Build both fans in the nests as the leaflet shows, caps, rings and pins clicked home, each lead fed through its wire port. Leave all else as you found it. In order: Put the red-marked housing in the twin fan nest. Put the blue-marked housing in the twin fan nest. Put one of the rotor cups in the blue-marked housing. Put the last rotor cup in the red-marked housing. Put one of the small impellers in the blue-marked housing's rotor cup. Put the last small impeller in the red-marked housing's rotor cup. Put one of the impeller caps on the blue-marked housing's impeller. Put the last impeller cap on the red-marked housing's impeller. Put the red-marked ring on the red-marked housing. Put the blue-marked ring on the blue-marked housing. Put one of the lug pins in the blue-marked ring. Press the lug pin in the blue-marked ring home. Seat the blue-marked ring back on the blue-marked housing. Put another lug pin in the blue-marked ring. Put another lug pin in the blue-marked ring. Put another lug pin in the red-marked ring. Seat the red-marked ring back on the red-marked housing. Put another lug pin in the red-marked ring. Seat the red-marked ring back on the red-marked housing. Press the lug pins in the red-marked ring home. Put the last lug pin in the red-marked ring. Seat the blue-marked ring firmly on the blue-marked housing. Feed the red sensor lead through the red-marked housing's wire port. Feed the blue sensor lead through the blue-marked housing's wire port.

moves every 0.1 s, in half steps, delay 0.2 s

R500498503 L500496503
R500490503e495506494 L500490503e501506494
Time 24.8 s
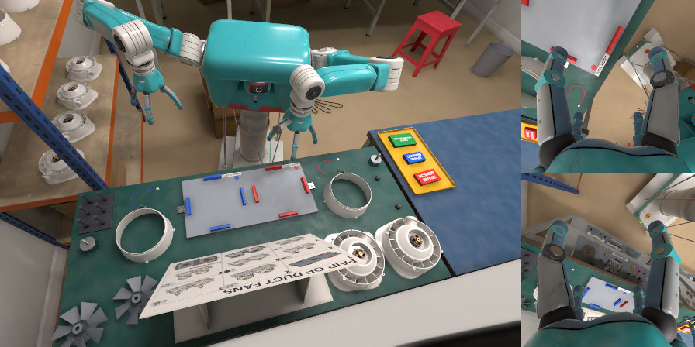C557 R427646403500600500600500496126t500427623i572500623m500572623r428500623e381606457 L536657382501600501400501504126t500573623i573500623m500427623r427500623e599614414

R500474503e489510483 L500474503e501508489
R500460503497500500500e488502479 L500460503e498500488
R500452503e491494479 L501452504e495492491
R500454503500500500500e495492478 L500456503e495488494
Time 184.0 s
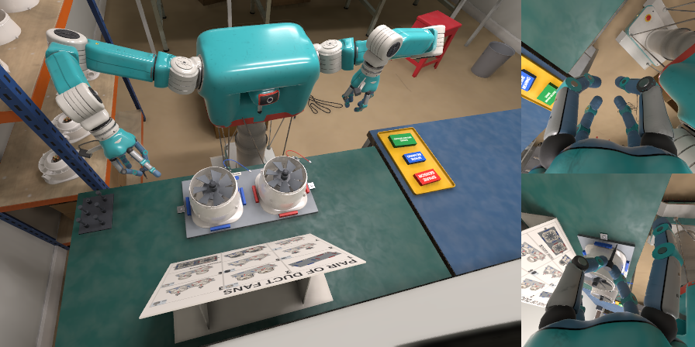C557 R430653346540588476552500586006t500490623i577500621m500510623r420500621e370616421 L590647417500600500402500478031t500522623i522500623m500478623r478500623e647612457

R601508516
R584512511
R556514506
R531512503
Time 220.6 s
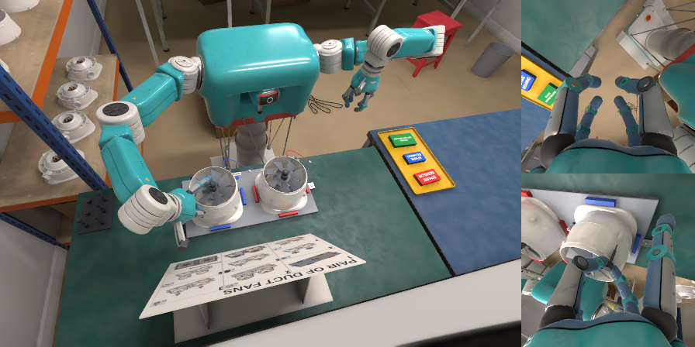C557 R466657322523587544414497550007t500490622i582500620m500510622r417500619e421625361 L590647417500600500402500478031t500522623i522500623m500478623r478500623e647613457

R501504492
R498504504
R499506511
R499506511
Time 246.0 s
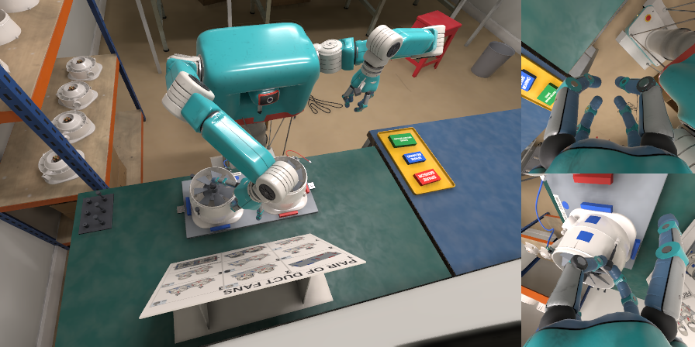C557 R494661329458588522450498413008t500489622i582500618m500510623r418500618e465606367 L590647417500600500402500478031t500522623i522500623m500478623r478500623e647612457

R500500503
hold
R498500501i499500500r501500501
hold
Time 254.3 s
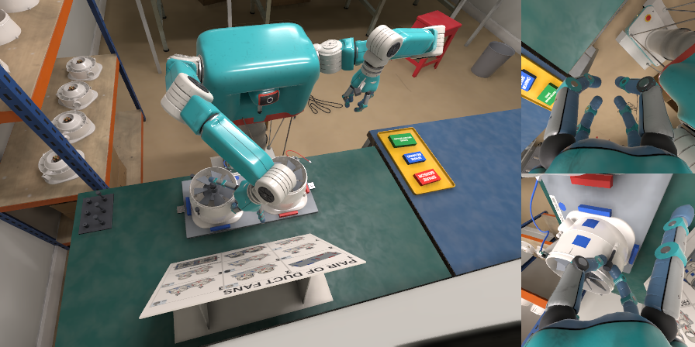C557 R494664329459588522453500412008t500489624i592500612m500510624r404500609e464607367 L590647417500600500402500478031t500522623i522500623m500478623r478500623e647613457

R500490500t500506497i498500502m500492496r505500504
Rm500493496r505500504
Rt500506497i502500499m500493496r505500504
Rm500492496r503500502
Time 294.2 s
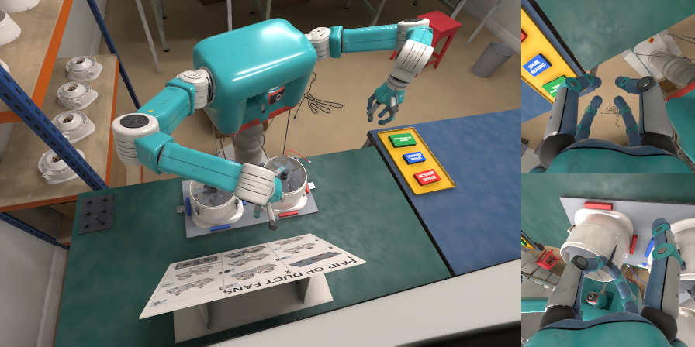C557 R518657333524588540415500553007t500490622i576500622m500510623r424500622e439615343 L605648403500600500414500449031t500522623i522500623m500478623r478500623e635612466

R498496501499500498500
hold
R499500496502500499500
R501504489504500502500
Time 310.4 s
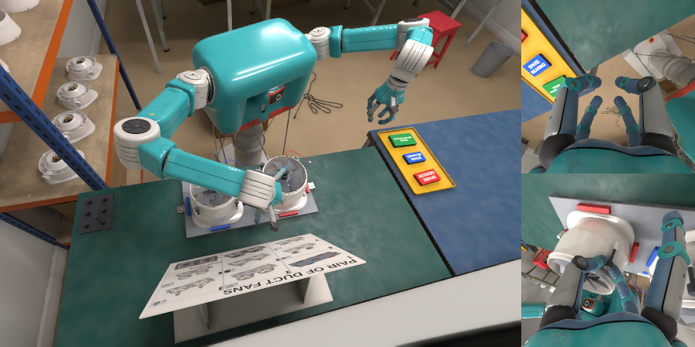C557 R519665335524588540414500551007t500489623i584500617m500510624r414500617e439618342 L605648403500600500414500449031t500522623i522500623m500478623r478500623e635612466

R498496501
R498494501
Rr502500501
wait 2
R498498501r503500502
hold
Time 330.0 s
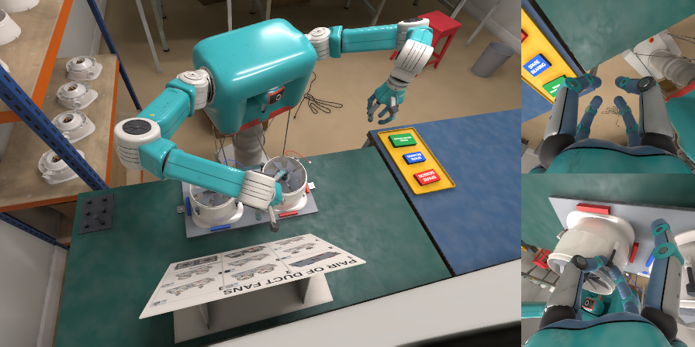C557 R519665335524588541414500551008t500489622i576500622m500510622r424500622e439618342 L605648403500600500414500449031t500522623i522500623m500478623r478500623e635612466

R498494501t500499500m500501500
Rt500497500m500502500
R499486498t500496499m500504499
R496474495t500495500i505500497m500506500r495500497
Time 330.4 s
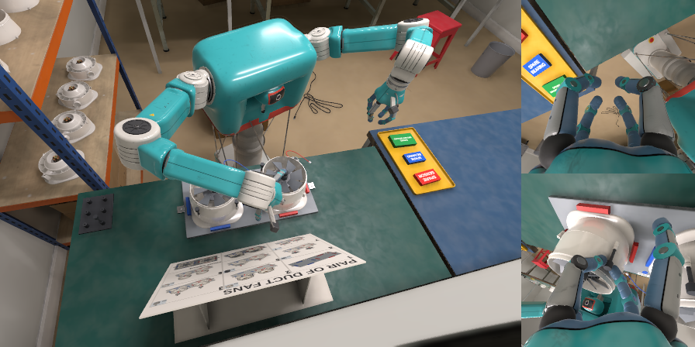C557 R519665335524588541414500551010t500488623i576500621m500511623r423500621e439618342 L605648403500600500414500449031t500522623i522500623m500478623r478500623e635612466

R495464494t500496500i511500494m500506500r490500494
R495458494i512500493r489500493
R496450495i514500491r489500493
R497438500t500499500i511500492r490500493e506474508
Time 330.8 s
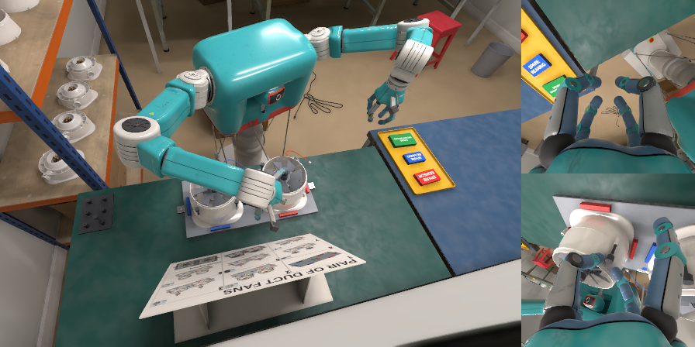C557 R518661334524588541414500551018t500484623i577500621m500515623r421500621e439617342 L605648403500600500414500449031t500522623i522500623m500478623r478500623e635612466

R498438501i508500494r492500494
R498448501r494500495
R500468500i503500498
R501486502
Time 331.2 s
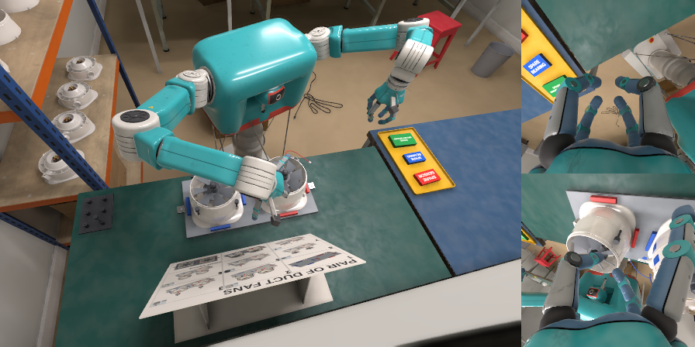C557 R517648333524588541414500551023t500482623i593500611m500518623r407500612e440612343 L605647403500600500414500449031t500522623i522500623m500478623r478500623e635612466

R500494503
hold
hold
Rt500495502m500505502r499500499
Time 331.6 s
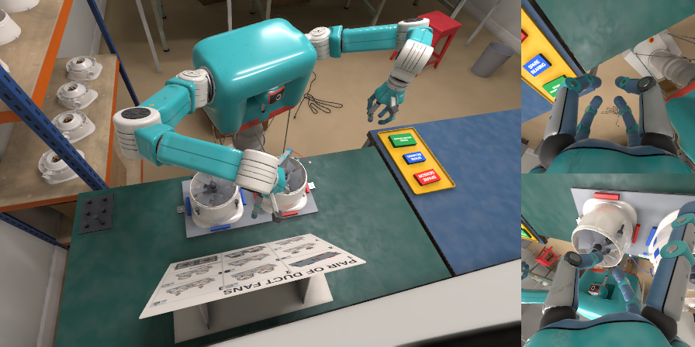C557 R518644333524588541414500551023t500481623i596500608m500518623r404500609e441611344 L605648403500600500414500449031t500522623i522500623m500478623r478500623e635612466

Rt500472505i503500497m500528505r497500497
Rt500440497i506500494m500560497r494500494
Rt500431483i508500491m500576479r492500491
Rt500443473i507500492m500561473
Rt500467475m500536474
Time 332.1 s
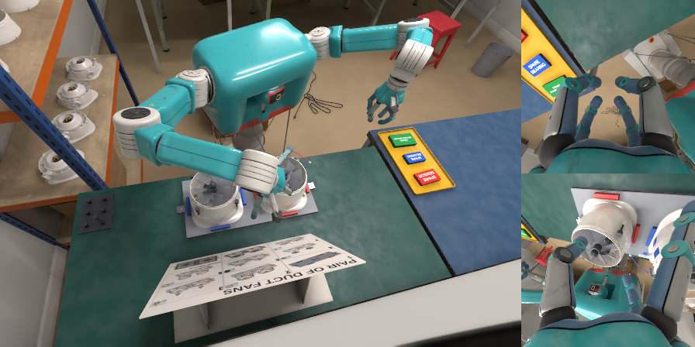C557 R518644333524588541414500551075t500454628i598500607m500543628r401500606e441611344 L605648403500600500414500449031t500522623i522500623m500478623r478500623e635612466

Rt500485486
hold
hold
R503500510492492499500t500503502i493500507m500495505r505500505
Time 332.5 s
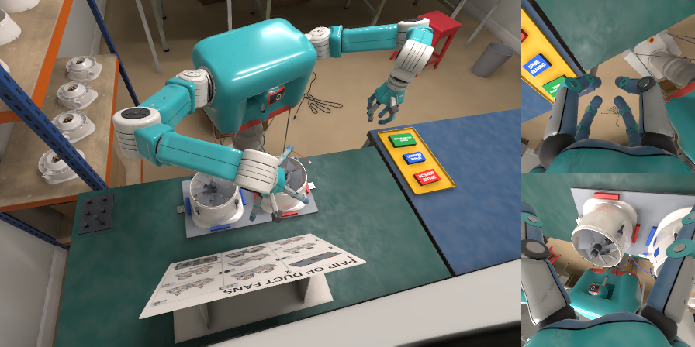C557 R518644333524588541414500551126t500400605i603500601m500602603r398500602e441611344 L605648403500600500414500449031t500522623i522500623m500478623r478500623e635612466

R509504521483484498500t500511509i488500510m500490508r509500508
R514506527480476498500t500510508i490500508m500492507r508500506
R516508529479472499500t500502500i496500502m500496502
R517510530477470501500i501500498m500501498r499500498
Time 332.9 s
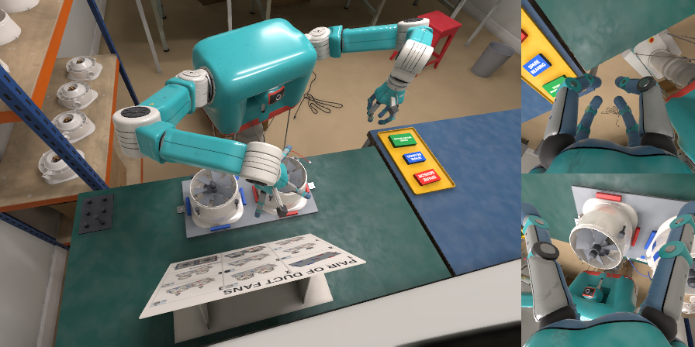C557 R519645336521591535410504544126t500408612i594500610m500595610r406500610e441610344 L605648403500600500414500449031t500522623i522500623m500478623r478500623e635612466

R517510533477470501500t500497495i508500493m500507493r493500493
R517508533478470502500t500505503i515500486m500514486r486500486
R517508533478470502500t500507505m500514486r486500486
R518510532480468504500t500504503i505500495m500507493r493500493
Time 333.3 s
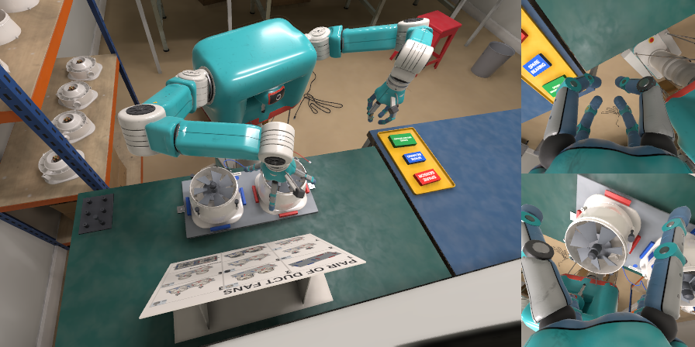C557 R523648342514596523403509521126t500408610i593500611m500592612r408500612e445609344 L605648403500600500414500449031t500522623i522500623m500478623r478500623e635612466

R517512530481468505500t500503502i498500502m500504496r496500496e531484506
R514514530479470506500i489500509m500493506r507500506e531486506
R514514530481470508500i489500508m500492506r508500506e531492503
R512512524485474507500i489500508m500490507r510500507
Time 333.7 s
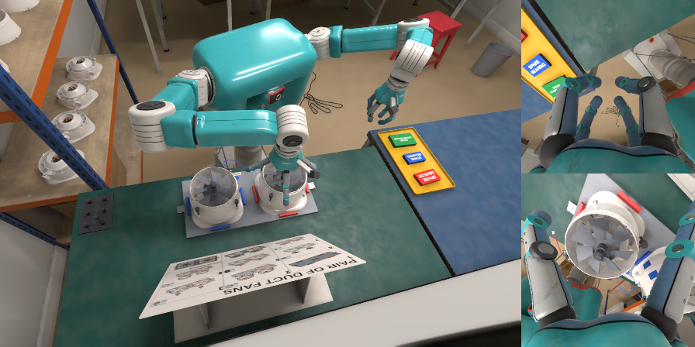C557 R527651348506599510400506495126t500414615i600500605m500600605r400500604e451606345 L605648403500600500414500449031t500522623i522500623m500478623r478500623e635612466

R507512515489480506500i496500502m500490506r510500506
R502508509494488502500i496500503m500496502r504500502
R500500503m500497502r504500502
Rt500503502i496500502m500497502r503500502
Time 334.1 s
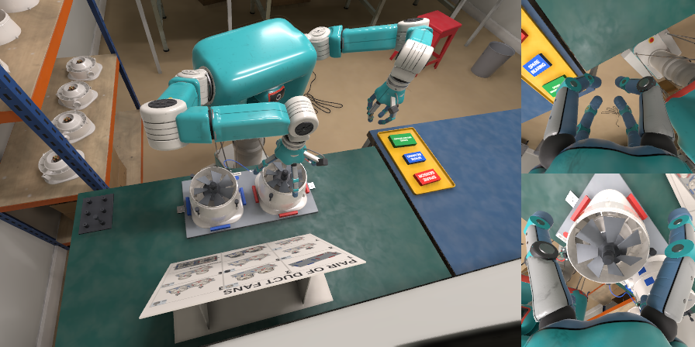C557 R529655352500600500403500477126t500414615i589500613m500588613r411500613e457605345 L605648403500600500414500449031t500522623i522500623m500478623r478500623e635612466

Rt500507504i491500505m500491505r509500505
Rt500502501i496500502m500498501r502500501
Rt500498498i501500500
Rm500503499r497500499
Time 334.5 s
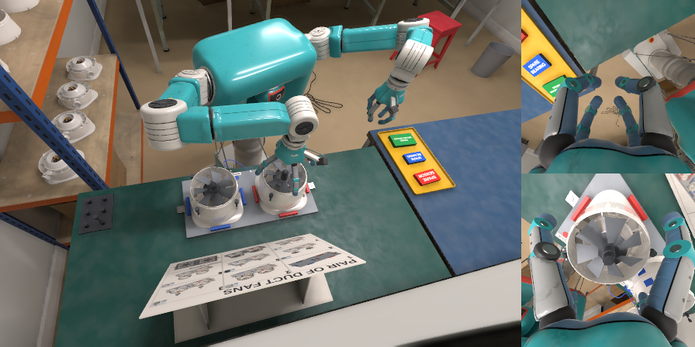C557 R529655352500600500403500477126t500419618i583500616m500583616r417500616e457605345 L605648403500600500414500449031t500522623i522500623m500478623r478500623e635612466

hold
Rt500499500
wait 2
R498498501500490500500
R498498501500480500500
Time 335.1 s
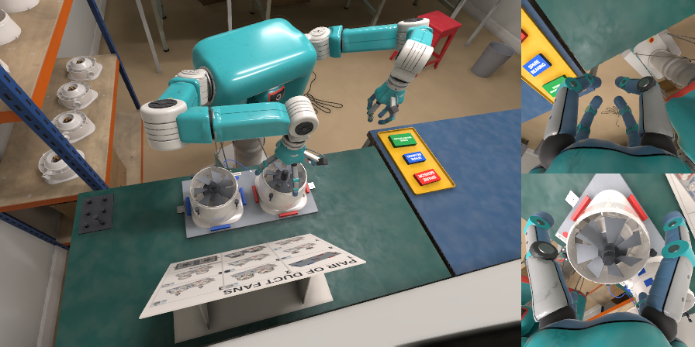C557 R529655352500600500403500477126t500415615i585500615m500585615r415500615e457605345 L605648403500600500414500449031t500522623i522500623m500478623r478500623e635612466

R500498503500476500500
R500498503500476500500
R498498501500476500500
R498496501499476498500
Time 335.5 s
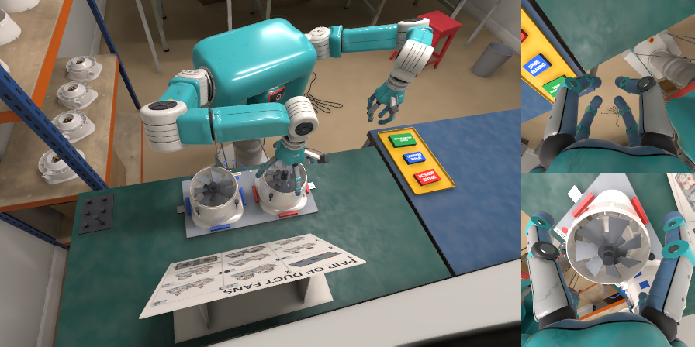C557 R529655352500600500406500465126t500415616i585500615m500585616r415500615e457606345 L605648403500600500414500449031t500522623i522500623m500478623r478500623e635612466

R498498501499472498500
R498498501500470500500
R500498500500466500500
R501498502500464500500
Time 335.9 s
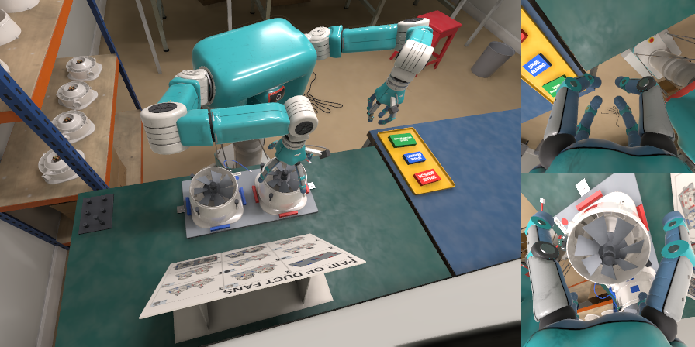C557 R529655352500600500415500447126t500415616i585500615m500585616r415500615e457607344 L605647403500600500414500449031t500522623i522500623m500478623r478500623e635612466

R500498503500462500500
R498498501500462500500e500500500
R498498501500462500500
R498496501499462498500
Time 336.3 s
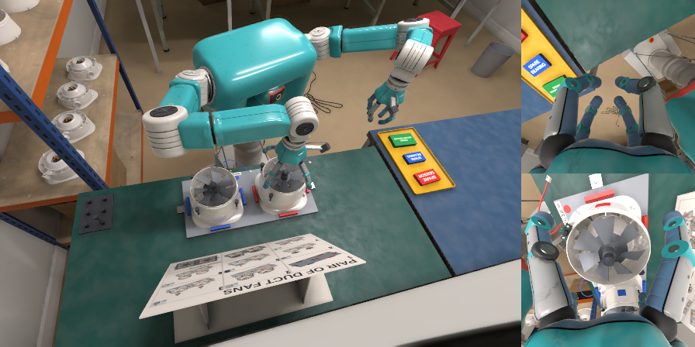C557 R529655352500600500433500426126t500415616i585500615m500585616r415500615e458609344 L605648403500600500414500449031t500522623i522500623m500478623r478500623e635612466

R498498501499464498500
R498498501500464500500
R500498503500462500500
R500498503500462500500
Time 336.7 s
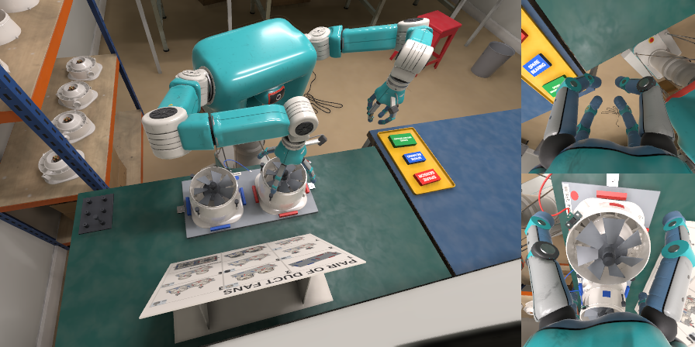C557 R529655352500600500457500410126t500415616i585500615m500585616r415500615e457609343 L605648403500600500414500449031t500522623i522500623m500478623r478500623e635612466

R498498501500464500500
R498496501500464500500
R498498501500462500500
R498498501500462500500
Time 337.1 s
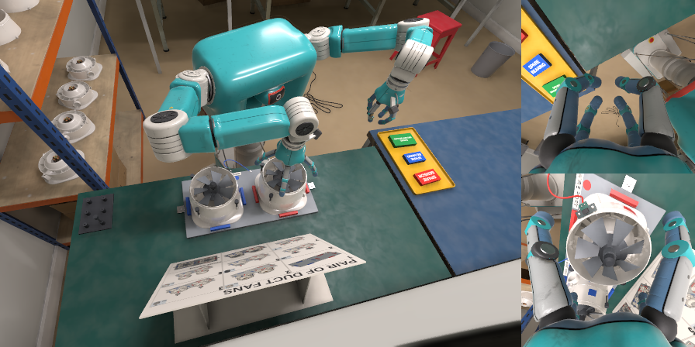C557 R529656352500600500484500401126t500415616i585500615m500585616r415500615e458611343 L605648403500600500414500449031t500522623i522500623m500478623r478500623e635612466

R498498501500462500500
R501498502499464498500e500500500
R500498503499464498500
R498496501500462500500
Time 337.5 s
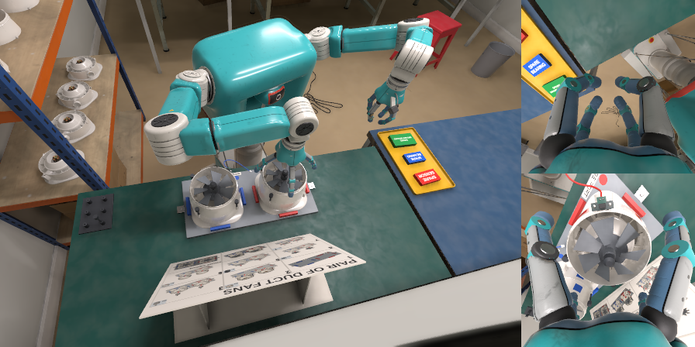C557 R529656352500600500514500401126t500415616i585500615m500585616r415500615e458613342 L605648403500600500414500449031t500522623i522500623m500478623r478500623e635612466

R498498501500462500500
R498498501500464500500
R498498501500464500500
R498498501500462500500
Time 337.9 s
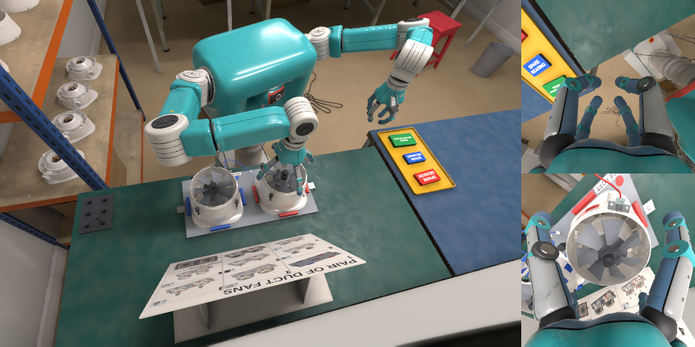C557 R529656352500600500542500409126t500415616i585500615m500585616r415500615e458614342 L605648403500600500414500449031t500522623i522500623m500478623r478500623e635612466

R498498501500462500500
R500498500500462500500
R500498500500464500500
R500498503499464498500
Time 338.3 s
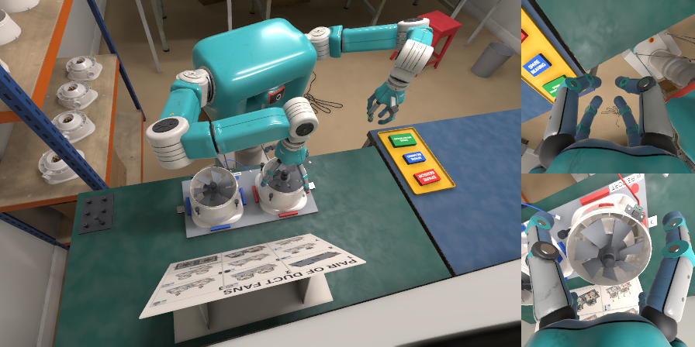C557 R529656352500600500566500425126t500415616i585500615m500585616r415500615e459615341 L605648403500600500414500449031t500522623i522500623m500478623r478500623e635612466

R498498504499462498500e497500500
R498498501500462500500
R498498501500464500500
R498498501500462500500
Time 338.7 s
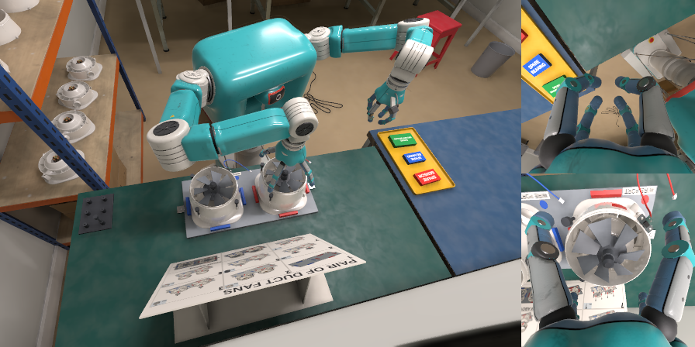C557 R529656352500600500585500447126t500415616i585500615m500585616r415500615e459617341 L605647403500600500414500449031t500522623i522500623m500478623r478500623e635612466

R498498501500462500500
R501498502500464500500
R500498503500464500500
R498498501500462500500
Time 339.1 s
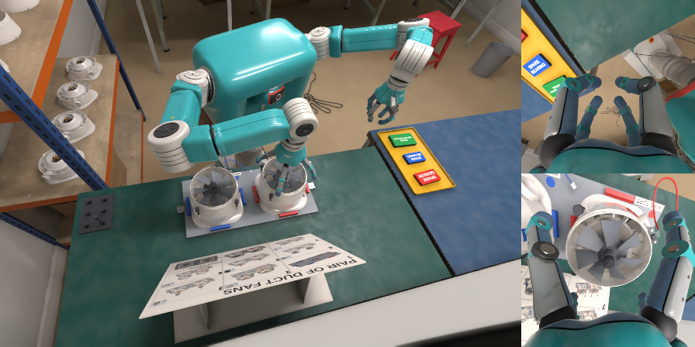C557 R529656352500600500597500474126t500415616i585500615m500585616r415500615e459618340 L605648403500600500414500449031t500522623i522500623m500478623r478500623e635612466

R498498501499462498500
R498498501499464498500
R500498503500470500500e515546490
R499496506500476500500e538598487
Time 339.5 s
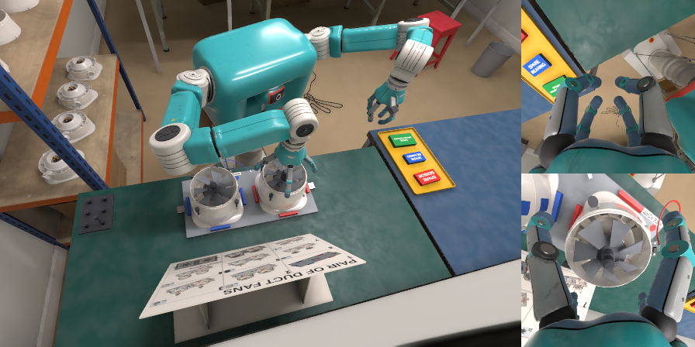C557 R529657352500600500600500499126t500415616i585500615m500585616r415500615e459620340 L605648403500600500414500449031t500522623i522500623m500478623r478500623e635612466

R497498503e536590491
Re513540497
R498496501497500500500
hold
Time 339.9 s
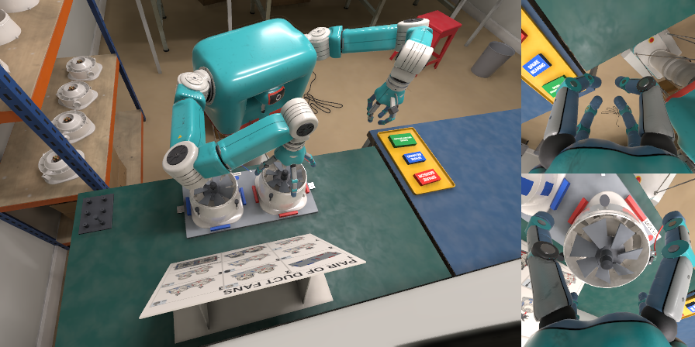C557 R529657352500600500598500521126t500415616i585500615m500585616r415500615e465634338 L605648403500600500414500449031t500522623i522500623m500478623r478500623e635612466

R498498501500500500500
Rt500501501i498500501m500498501r501500501
Rt500505504i494500504m500494504r505500504
Rt500505504m500494504
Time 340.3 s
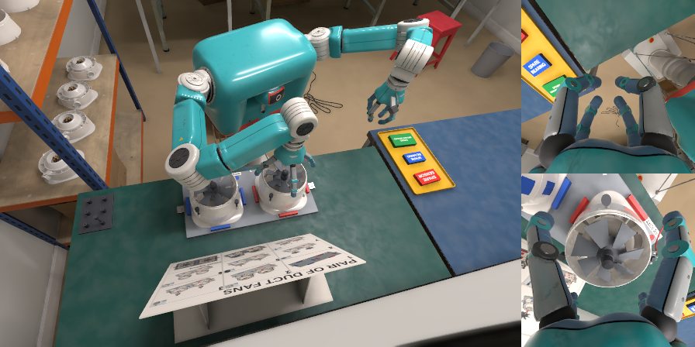C557 R529657352500600499598500521126t500415616i585500615m500585616r415500615e465635338 L605647403500600500414500449031t500522623i522500623m500478623r478500623e635612466

Rt500506503i495500503m500494503r507500504
Rt500506503i494500503m500494503r508500504
Ri495500503m500495503r508500504
Ri496500503
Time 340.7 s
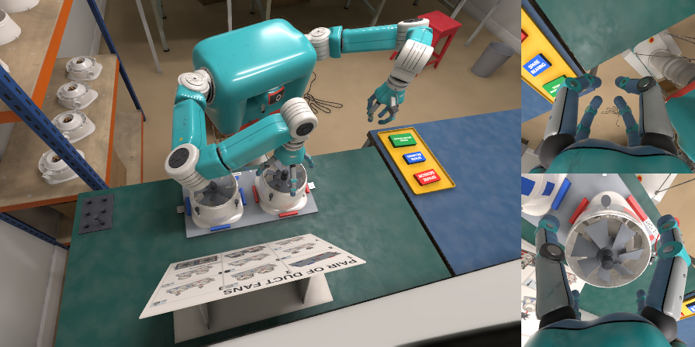C557 R529657352500600500598500521126t500420619i580500619m500580619r419500619e465635338 L605648403500600500414500449031t500522623i522500623m500478623r478500623e635612466

Rt500502501i496500502m500497502r504500502
Rt500502501i494500502m500495502r504500501
Rt500503501i494500501m500495501r506500500
Rt500504501i495500501m500496501
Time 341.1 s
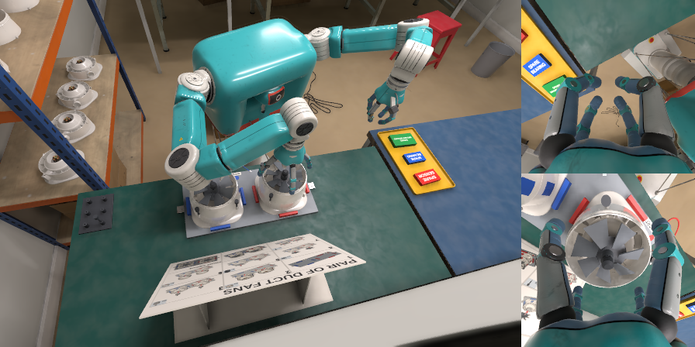C557 R529657352500600500598500521126t500425622i575500622m500575622r427500623e465635338 L605648403500600500414500449031t500522623i522500623m500478623r478500623e635612466

Rt500504501i495500500m500494500r505500500
Ri495500500m500495500r505500500
Rt500505500i496500500m500495500r506500500
Ri495500500m500495500r505500500
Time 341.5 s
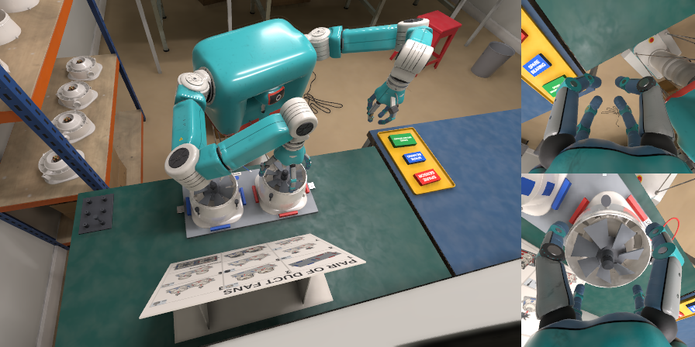C557 R529657352500600500598500521126t500429623i568500623m500569623r433500623e465635338 L605648403500600500414500449031t500522623i522500623m500478623r478500623e635612466

Rt500504500i495500500m500495500r505500500
Rt500504500m500495500r505500500
Rt500504500i496500500m500495500r505500500
Rt500504500i495500500m500495500r505500500
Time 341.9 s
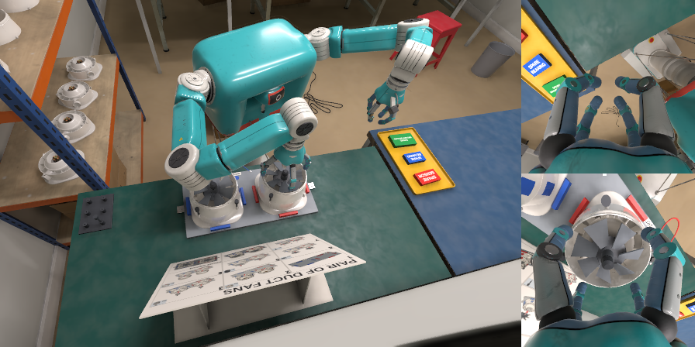C557 R529657352500600500598500521116t500434623i563500623m500563623r439500623e465635338 L605648403500600500414500449031t500522623i522500623m500478623r478500623e635612466

Rt500504500m500495500r505500500
Rt500504500i495500500m500495500r505500500
Rt500504500i495500500m500495500r505500500
Rt500504500i495500500m500495500r505500500
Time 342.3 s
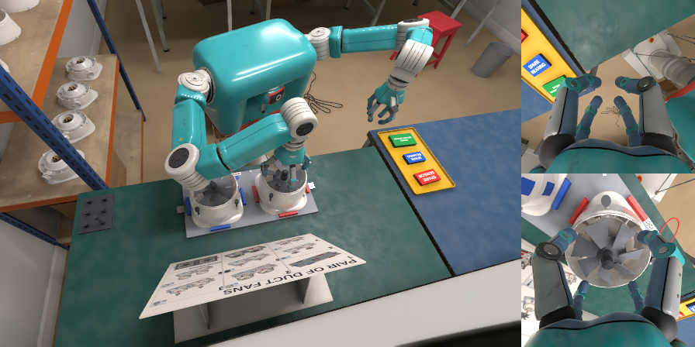C557 R529657352500600500598500521104t500440623i557500623m500557623r445500623e465635338 L605648403500600500414500449031t500522623i522500623m500478623r478500623e635612466

Rt500504500i495500500m500495500r505500500
Rt500504500i495500500m500495500r505500500
Rt500504500i495500500m500495500r505500500
Rt500504500i495500500m500495500r505500500
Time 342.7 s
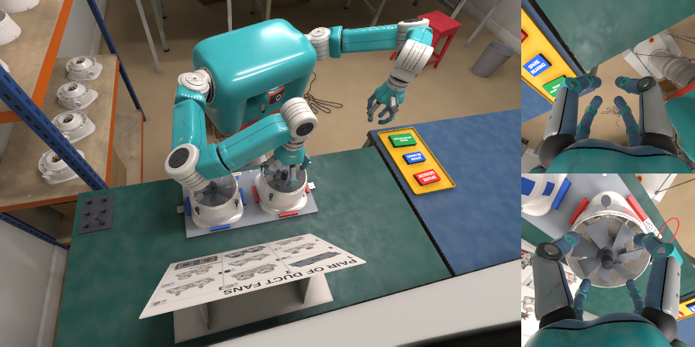C557 R529657352500600500598500521093t500445623i552500623m500551623r451500623e465635338 L605648403500600500414500449031t500522623i522500623m500478623r478500623e635612466

Rt500504500i495500500m500495500r505500500
Rt500504500i495500500m500495500r505500500
Rt500504500i495500500m500495500r505500500
Rt500504500i495500500m500495500r505500500
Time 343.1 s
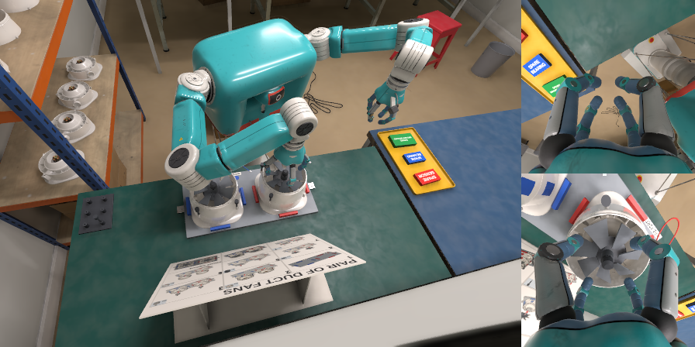C557 R529657352500600500598500521083t500449623i546500623m500546623r456500623e465635338 L605648403500600500414500449031t500522623i522500623m500478623r478500623e635612466

Rt500504500i495500500m500495500r505500500
Rt500505500i495500500m500495500r505500500
Rt500505500i495500500m500495500r505500500
Rt500505500i495500500m500495500r505500500
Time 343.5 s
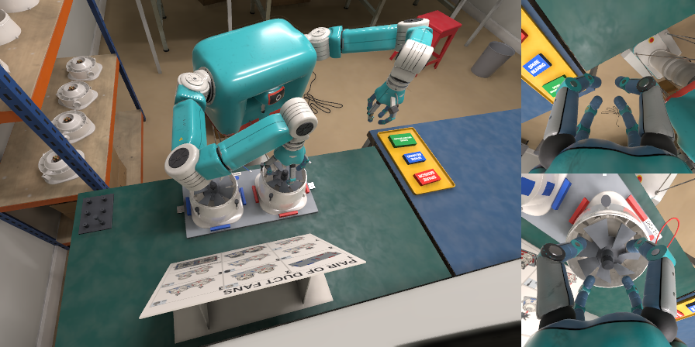C557 R529657352500600500598500521073t500454623i541500623m500540623r462500623e465635338 L605648403500600500414500449031t500522623i522500623m500478623r478500623e635612466

Rt500505500i495500500m500495500r505500500
Rt500505500i495500500m500495500r505500500
Rt500505500i495500500m500495500r505500500
Rt500506500i495500500m500495500r505500500
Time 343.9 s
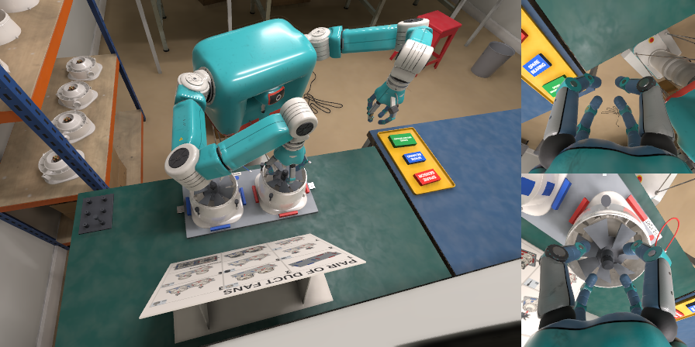C557 R529657352500600500598500521061t500460623i535500623m500535623r467500623e465635338 L605648403500600500414500449031t500522623i522500623m500478623r478500623e635612466

Rt500506500i495500500m500495500r505500500
Rt500506500i495500500m500495500r505500500
Rt500506500i495500500m500495500r505500500
Rt500506500i495500500m500495500r505500500
